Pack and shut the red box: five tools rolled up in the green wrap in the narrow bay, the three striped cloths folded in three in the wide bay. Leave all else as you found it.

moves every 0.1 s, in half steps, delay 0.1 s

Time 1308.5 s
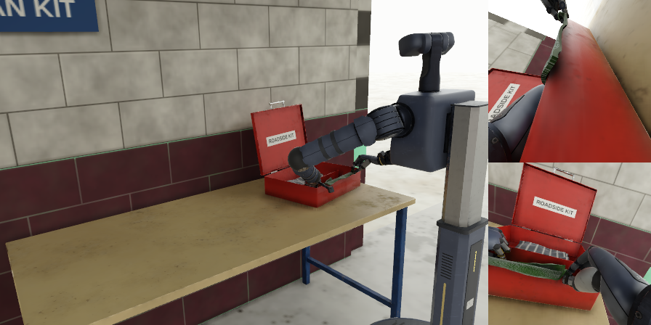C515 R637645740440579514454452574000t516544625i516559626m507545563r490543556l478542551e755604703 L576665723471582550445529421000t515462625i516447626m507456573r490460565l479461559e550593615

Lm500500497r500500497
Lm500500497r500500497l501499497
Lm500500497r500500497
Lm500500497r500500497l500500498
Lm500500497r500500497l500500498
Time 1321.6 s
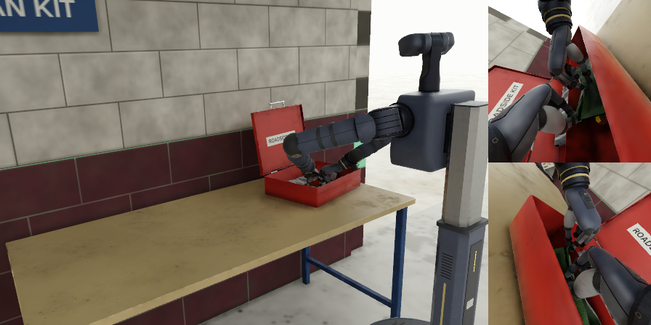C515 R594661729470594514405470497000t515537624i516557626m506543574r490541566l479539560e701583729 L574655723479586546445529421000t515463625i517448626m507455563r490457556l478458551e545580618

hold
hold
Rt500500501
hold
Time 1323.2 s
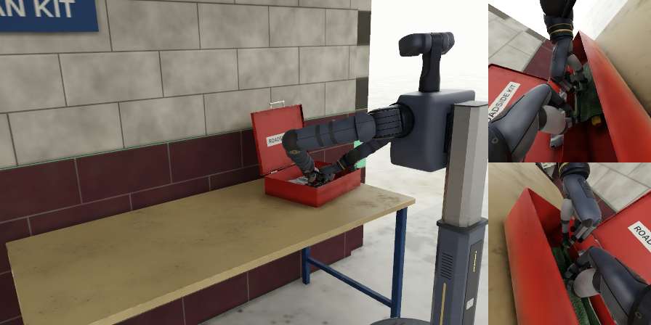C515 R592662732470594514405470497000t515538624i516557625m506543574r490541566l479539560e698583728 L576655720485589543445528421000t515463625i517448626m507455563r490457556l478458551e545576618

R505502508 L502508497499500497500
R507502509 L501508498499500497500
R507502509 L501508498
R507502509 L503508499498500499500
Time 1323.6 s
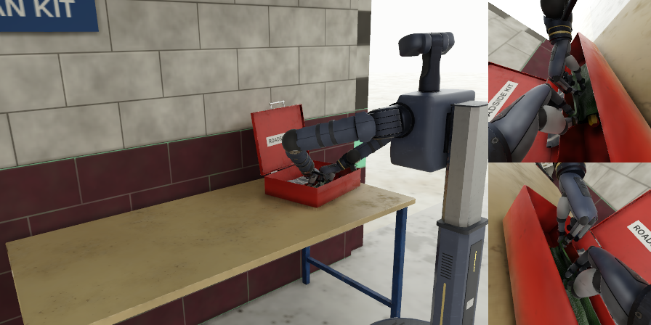C515 R593662733470594514405470497000t515538624i516557626m506543574r490541566l479539560e699582729 L576656719488590542445529421000t515463625i517448626m507455563r490457556l478458551e545577618

R507502509 L503508499497502498500
Rt500496501
L500500500501500498500
R502502501 L500500500
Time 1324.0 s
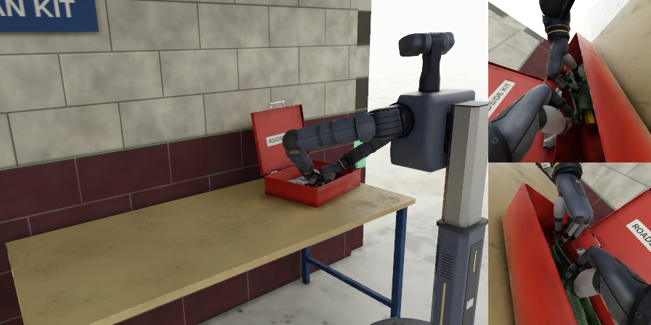C515 R594662734470594514405470497000t515538624i516557626m506543574r490541566l479539560e699582729 L577658719489591540445528422000t515463625i517448626m507455563r490457556l478458551e545577619

hold
Rt499495501
hold
R498502499
R493502496
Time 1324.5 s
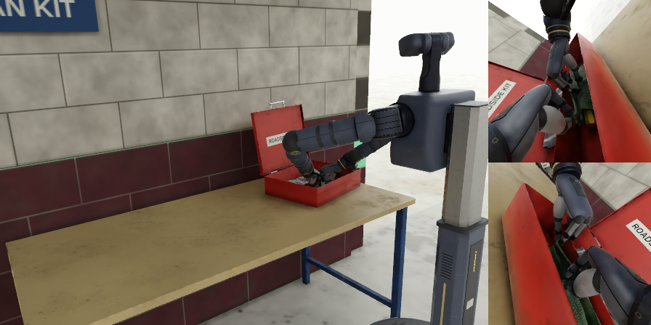C515 R594662734470594514405470497000t515538624i516557626m506543574r490541566l479539560e699582729 L577658719489591541445529422000t515463625i517448626m507455563r490457556l478458551e545578619

R492502493t499495501
R491502492
R491502492
R492500493t501494501i500503500
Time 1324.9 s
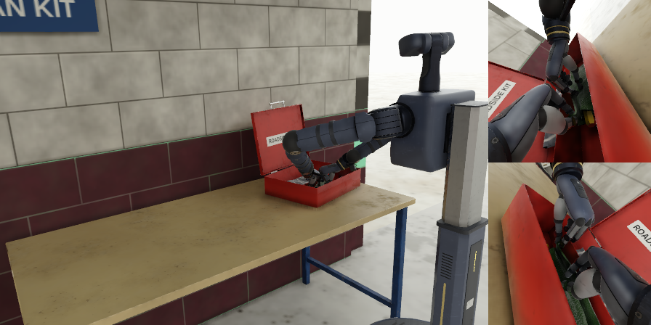C515 R592662733470594514405470497000t514535625i516557626m506543574r490541566l479539560e698582728 L577658719489591541445529422000t515463625i517448626m507455563r490457556l478458551e545578619

R497492493
R500482496t501493500i499504500
R505476499t501489499i499508500
R509470501t500492499
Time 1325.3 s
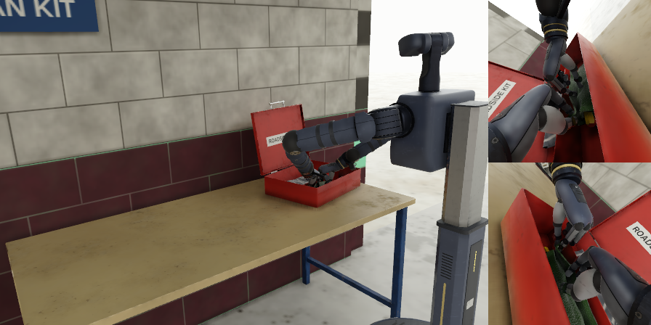C515 R592659732470594514405470497007t515529625i516560625m506543575r490541566l479539560e698581729 L577658719489591541445529422000t515463625i517448626m507455563r490457556l478458551e545578619

R514472511t500499500
R519478518t500503500
R520484521
R522484522
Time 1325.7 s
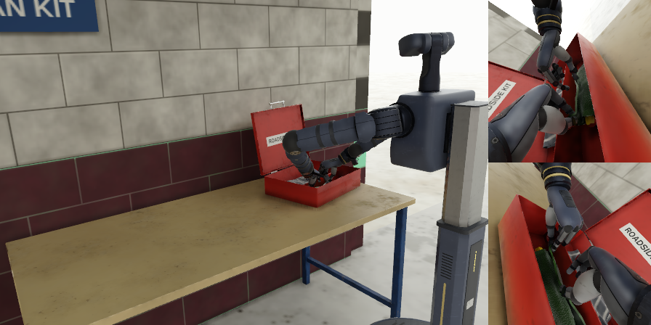C515 R596654735470594514405470497013t515526624i515566625m506543575r490541566l479539560e701576731 L577658719489591541445529422000t515463625i517448626m507455563r490457556l478458551e545578619

R523486523 L502498497498500499500
R522488525 L505498496496502495500
R524496526502500501500 L507496492494502494500
R522498529 L508496491495502492500
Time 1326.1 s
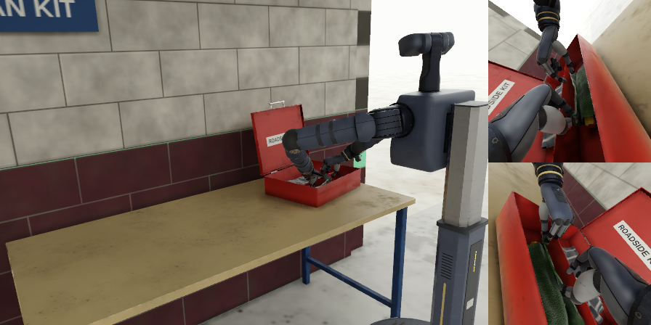C515 R600651740470594514405470497013t515527624i515566625m506543575r490541566l479539560e705571732 L578658719492592539445529422000t515463625i517448626m507455563r490457556l478458551e545576619

R522502529502500501500 L508494491495502492500
R520502528502502504500 L510496492493504491500
R523506528 L511498490493504491500
R525506529503500502500 L510500492493504491500
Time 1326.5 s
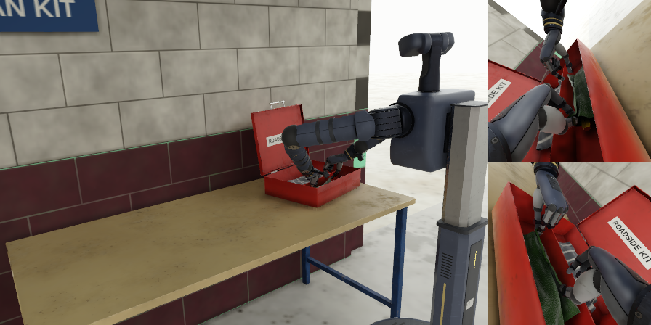C515 R605652747468594516405468497013t515527624i515566625m506543575r490541566l479539560e709571732 L580657717498594535445528421000t515463625i517448626m507455563r490457556l478458551e545573620

R522504529503500502500 L508502491493504491500
R520504528502502504500 L508502491495502492500
R518502525 L508504491495502492500
R518502520502500501500 L507504492495502492500
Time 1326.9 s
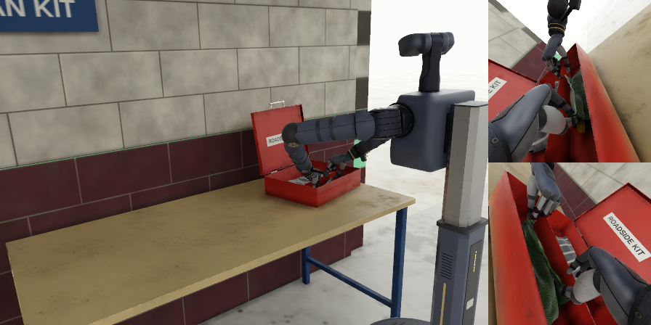C515 R610653753466593518406466497013t515527624i515566625m506543575r490541566l479539560e713573732 L582657714504595531445529421000t515462625i517448626m507455563r490457556l478458551e545571621

R513502517502500501500 L505502496496502495500
R509502512 L504502498498502496500
hold
hold
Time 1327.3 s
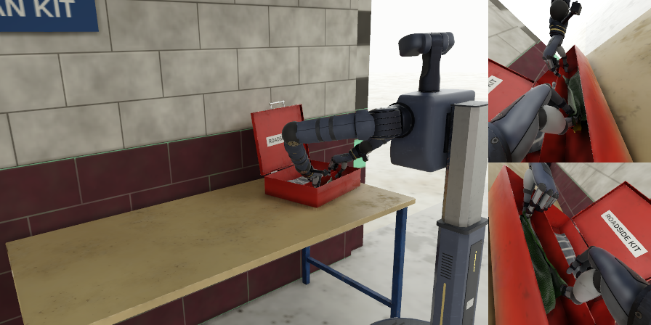C515 R613653756466592518406466497013t515527624i515566625m506543575r490541566l479539560e715573732 L583658714508595529445529421000t515462625i517447626m507455563r490457556l478458551e545570623

L501498498
hold
hold
R497502501
R495506501503498499500
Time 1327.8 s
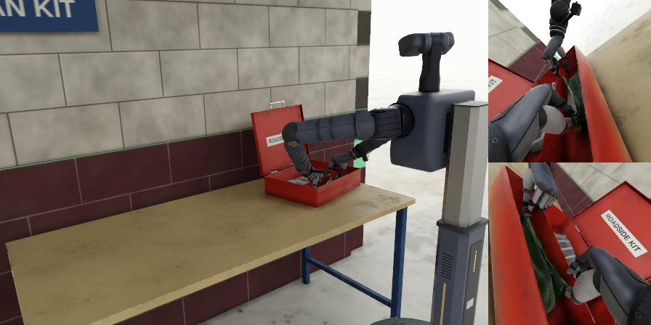C515 R613653756466592518406466497013t515527624i515566625m506543575r490541566l479539560e715573732 L583658714508595529445529422000t515462625i517447626m507455563r490457556l478458551e545570623

R493510503505496496500
R492512505503494495500
R492512505502496497500
R495516501502498497500
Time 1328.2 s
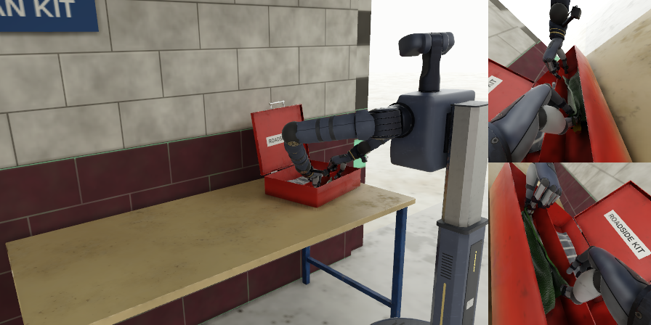C515 R611655757467593519405468493013t515527624i515566625m506543575r490541566l479539560e711572732 L583658714508595529445529422000t515462625i517447626m507455563r490457556l478458551e545570623

R497518501
R498516499
R500514500
R498512499
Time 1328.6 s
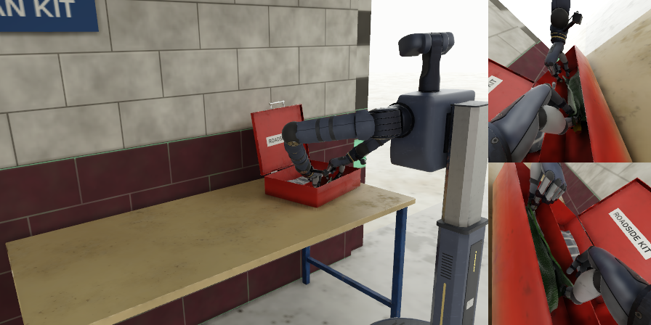C515 R610659758469593520405470492013t515527624i515566625m506543575r490541566l479539560e708574732 L583658714508595529445529421000t515462625i517447626m507455563r490457556l478458551e545570623

R498508499
R499504502
R500502500
hold
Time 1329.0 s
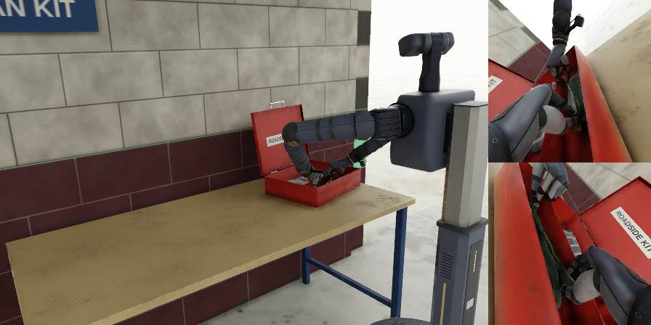C515 R610661758469593520405470492013t515527624i515566625m506543575r490541566l479539560e708576731 L583658714508595529445529422000t515462625i517447626m507455563r490457556l478458551e545570623

hold
hold
R500500500t500505500i500495500
R502502501
Ri500495500
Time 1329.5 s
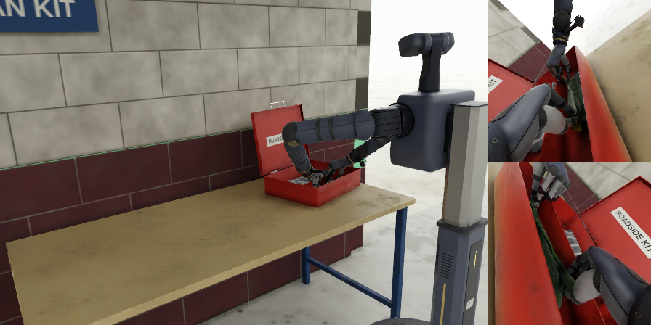C515 R610661758469593520405470492011t515528624i515565626m506543575r490541566l479539560e708576731 L583658714508595529445529422000t515462625i517447626m507455563r490457556l478458551e545570623

R500502500t500504500i501495500
Rt500504500i501495500
Rt500504500i501494500
Rt500504500i500495500
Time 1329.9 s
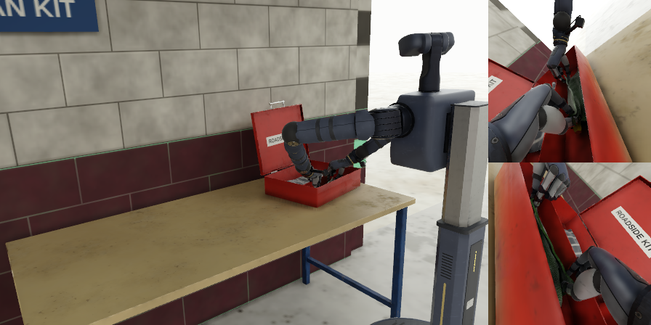C515 R610662758469593520405470492002t515534624i516558626m506543574r490541566l479539560e708576731 L583658714508595529445529422000t515462625i517447626m507455563r490457556l478458551e545570623

Rt500504500i501494500
Rt500504500i501494499
Rt500505500i501494499
Rt500507499i501493498
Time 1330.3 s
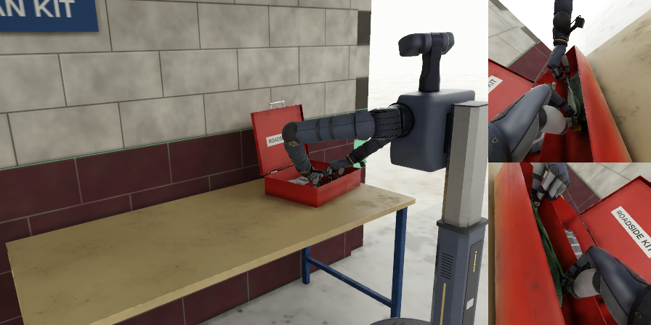C515 R610662758469593520405470492000t515536625i517554626m506543574r490541566l479539560e708577731 L583658714508595529445529422000t515462625i517447626m507455563r490457556l478458551e545570623

Rt500508499i500497499
Rt500511497i501490497m500500499l500500499
Rt501518493i503482493m500500497r500500497l500500497
Rt503524490i505475489l501500497
Rt502524490m500500497r500500497
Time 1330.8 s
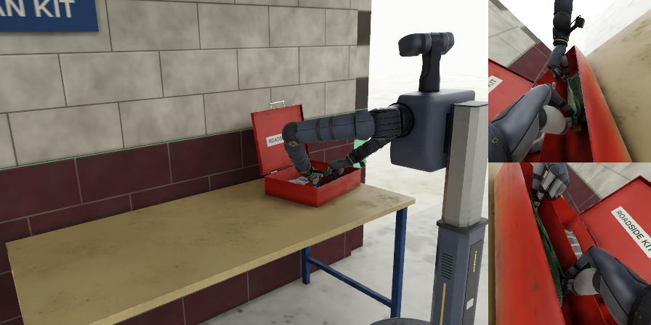C515 R610662758469593520405470492000t515538626i516553626m506543573r490541565l478539558e708577731 L583658714508595529445529422000t515462625i517447626m507455563r490457556l478458551e545570623

Rm500500497r500500497l501501498
Rm500500497l501500498
Rm500500497r500500497l500500498
Rm500500497r500500497l500500498
Rm500500497l500500498
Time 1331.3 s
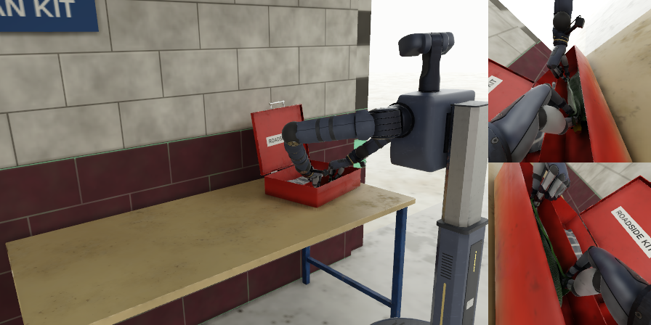C515 R610662758469593520405470492000t515538625i516553626m506544567r490540559l479540554e708576731 L583658714508595529445529422000t515462625i517447626m507455563r490457556l478458551e545570623

R503496499m500500497r500501497l500501498
R503492499499498497500m500500497
R504488498m500501498l500501499 L501498498
R502486497498500496500r499501499l500501499
R505488496496500495500m500501499 L499498497
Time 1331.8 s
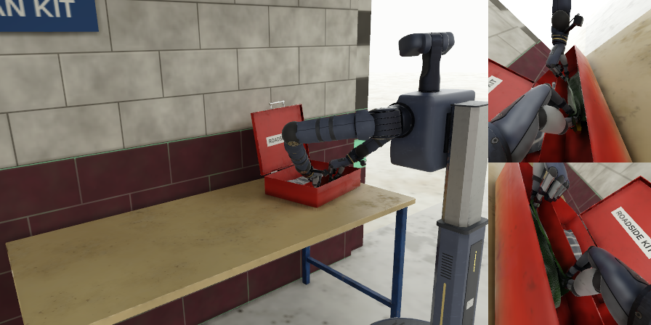C515 R611660758469593519405471491000t515538625i516553626m506544564r490541557l479541552e707574732 L583658714508595529445529422000t515462625i517447626m507455563r490457556l478458551e545570623

R505486496496498495500r499501499l500501499
R507490492494498494500r500501499 L501498498
R510492492493498491500 L501498498498500499500
R510494492493498491500r500501500 L501496498
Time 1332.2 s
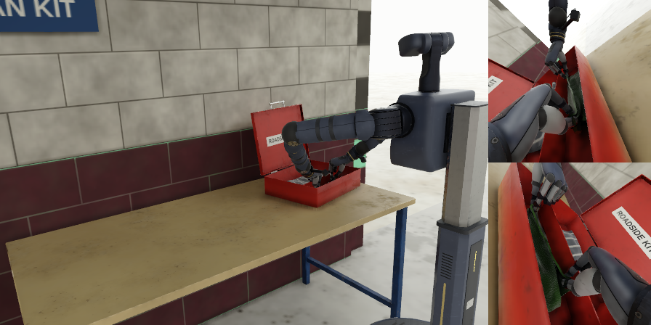C515 R612658756473595516404474492000t515538625i516553626m506545563r490542556l478542551e706568733 L583658713508595529445529422000t515462625i517447626m507455563r490457556l478458551e545570622

R509494493493498491500
R510494492492498490500
R509494493492498490500 L501498498
R510496492492498490500
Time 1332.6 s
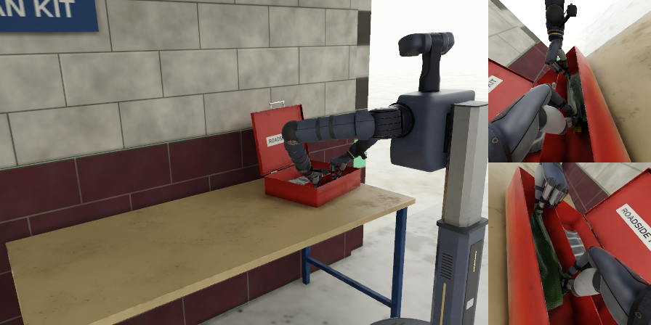C515 R614657755479597510402480492000t515538625i516553626m506545563r490543556l478542551e702561733 L583657713509596528445528421000t515462625i517447626m507455563r490457556l478458551e545569623

R509498493493500491500 L501498498
R507498492493500491500
R510498492493498489500 L501498498
R510498492493498489500e485488498
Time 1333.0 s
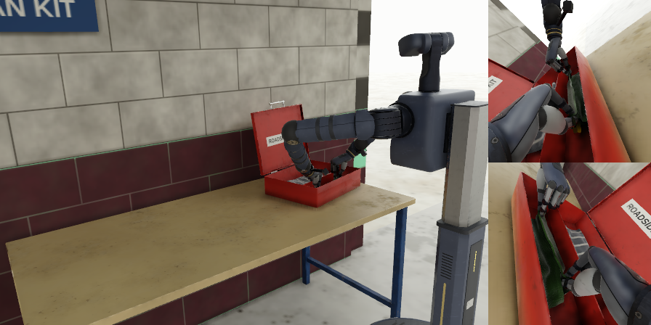C515 R616656753485599505401486492000t515538625i516553626m506545563r490543556l478542551e697556732 L584657713509596528445528421000t515462625i517447626m507455563r490457556l478458551e545569623

R509498493493500491500e497498501 L501498498499502497500
R509500493493500491500e496498500 L502498497
R508500495495498492500 L501498498500500500500
R505500496496498495500
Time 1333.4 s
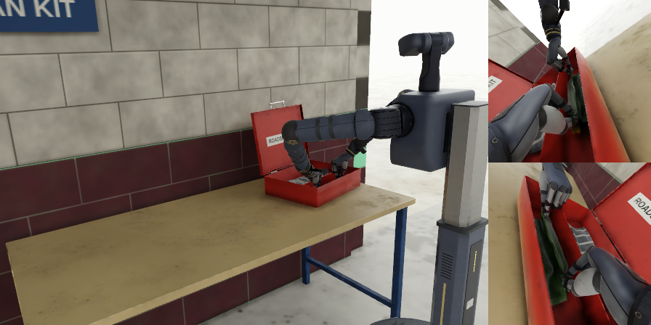C515 R618656751492600499401492492000t515538625i516553626m506545563r490543556l478542551e695554732 L584657713510596528445529422000t515462625i517447626m507455563r490457556l478458551e545568623

R503498495496500495500
L501498498
R503498499500500500500
R503500499
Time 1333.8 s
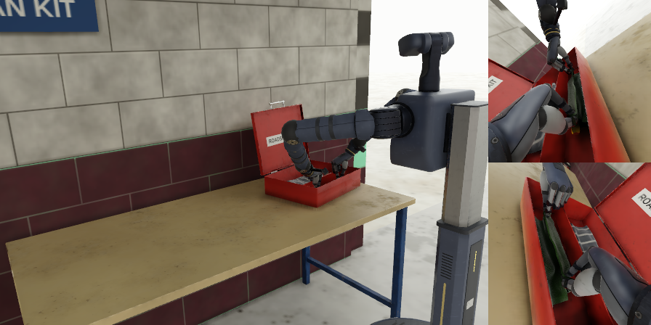C515 R619656750496600497400496492000t515538625i516553626m506545563r490543556l478542551e693553731 L584656713510595528445529422000t515462625i517447626m507455563r490457556l478458551e545568622

hold
hold
R501496498e510506503 L501496498
R501494498e514506504 L501494498
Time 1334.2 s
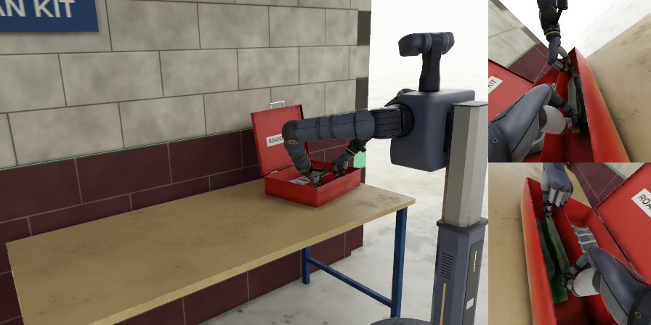C515 R619656750495600497400495491000t515538625i516553626m506545563r490543556l478542551e694553731 L584656713510595528445529421000t515462625i517447626m507455563r490457556l478458551e545568622

R503494499e511500502 L501492498
R504492498501500503500e508498502 L501490498
R502490497e509492501 L501490498
R501490498502500501500e509494501 L502490497
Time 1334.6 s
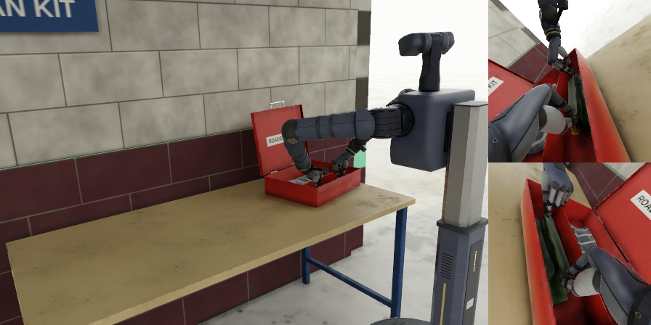C515 R619655750495600497401494491000t515538625i516553626m506545563r490543556l478542551e696553732 L584655713510595528445529421000t515462625i517447626m507455563r490457556l478458551e545567622

R501490498e513496501 L502488497
R504490498502500501500 L501490498
R504490498 L501490498
R503490499501500503500 L502490497
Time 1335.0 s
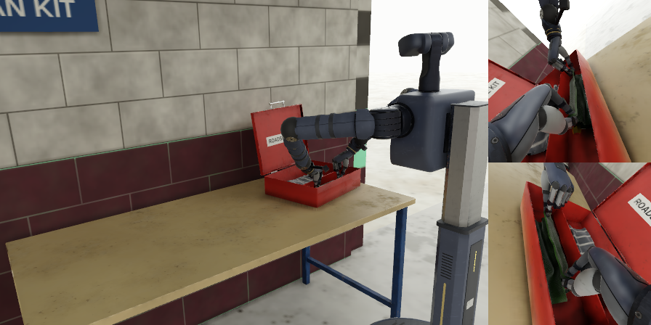C515 R620653750494600498401494492000t515538625i516553626m506545563r490543556l478542551e699552732 L584653712510595528445529421000t515462625i517447626m507455563r490457556l478458551e544565622

R501490498 L501490498
R501490498e511500502 L499490497
R503492499502500501500 L501492498
R504492498 L501492498
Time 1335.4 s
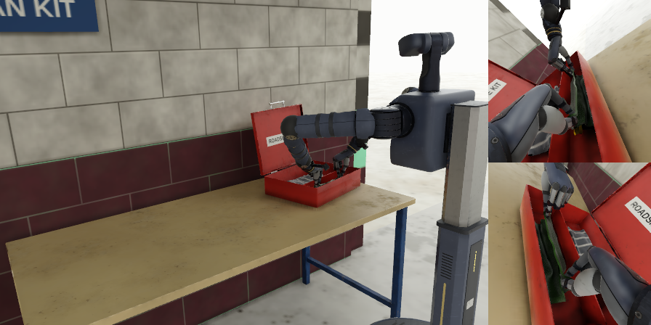C515 R620651750493600498401493491000t515538625i516553626m506545563r490543556l478542551e701552733 L584651712510595528445529421000t515462625i517447626m507455563r490457556l478458551e544563622

L501492498
R501496498
hold
hold
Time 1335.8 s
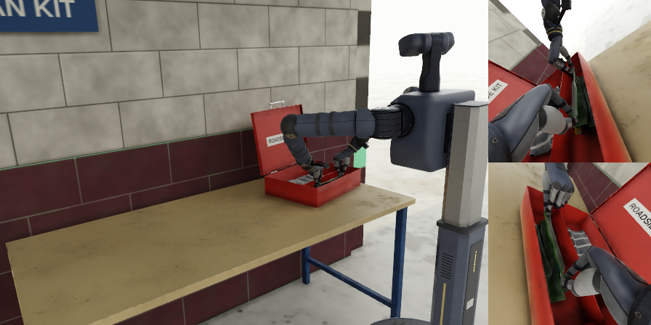C515 R620650749492600499401492491000t515538625i516553626m506545563r490543556l478542551e702551733 L584650712510595528445529421000t515462625i517447626m507455563r490457556l478458551e544562621

hold
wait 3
R500496500502500501500 L501496498
R501494498 L501494498
R503490499501502503500 L500490500
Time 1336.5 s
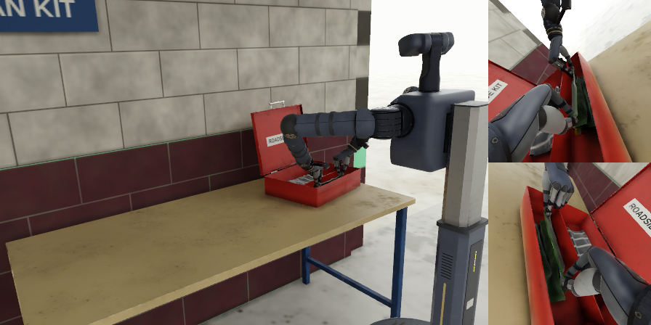C515 R620650750492600499401492491000t515538625i516553626m506545563r490543556l478542551e702551733 L584650712510595528445529422000t515462625i517447626m507455563r490457556l478458551e544562621

R503490499502502504500 L501490498
R501490498 L501488498
R500490500502502504500 L501488498
R502490501 L500490500
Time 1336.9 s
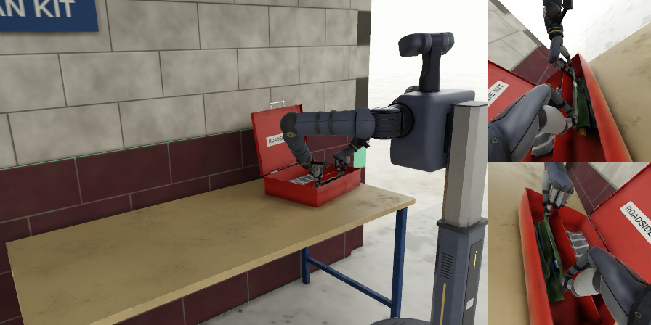C515 R620648749490599501401490492000t515538625i516553626m506545563r490543556l478542551e704550733 L584648712510595528445529421000t515462625i517447626m507455563r490457556l478458551e544560621

R503492499501502503500 L501490498
R501490498502502504500 L501488498
R501490498 L500488500
R503490499502500501500 L500490500
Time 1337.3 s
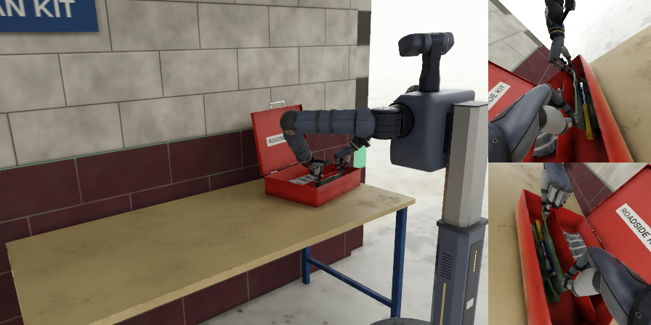C515 R620646750487599503401488494000t515538625i516553626m506545563r490543556l478542551e706549733 L585645712510596528445529421000t515462625i517447626m507455563r490457556l478458551e543558621

R501492498502500501500 L501492498
R500494500 L499494497
R500494500501502503500 L499494497
hold
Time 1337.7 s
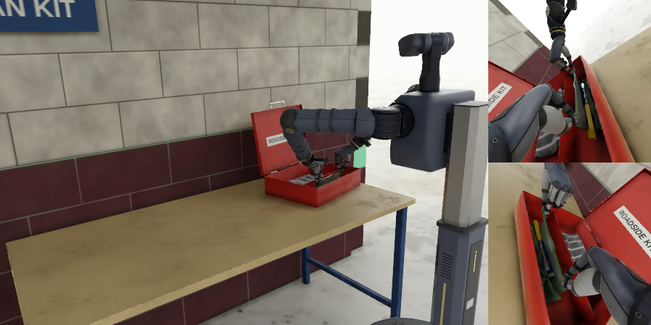C515 R620645750487599504401487494000t515538625i516553626m506545563r490543556l478542551e707548733 L584644712510596528445529421000t515462625i517447626m507455563r490457556l478458551e543557621

hold
hold
L500498500
R501500498498496499500 L501500498498500499500
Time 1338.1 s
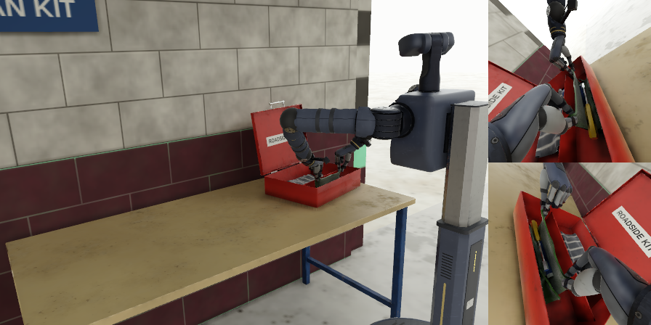C515 R620644750486599504401486495000t515538625i516553626m506545563r490543556l478542551e708549733 L585643712510596528445529421000t515462625i517447626m507455563r490457556l478458551e543557621

R505502496494490499500 L504502493496502495500
R507502492492488498500 L505504491495502492500
R507502492490486497500 L505504491495502492500
R505504491489486498500 L506504490495504492500
